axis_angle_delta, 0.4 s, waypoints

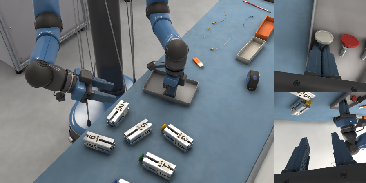R 609 -28 196, -1 87 -50, -100 0 0, 44. L 492 214 18, 0 0 -100, -83 56 0, 6. Camera 1245 -43 870, -68 11 -73, 16 99 0

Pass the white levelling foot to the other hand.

right position: 0.0 0.0 0.0
left position: 0.0 0.0 2.1; gripper: 0.0
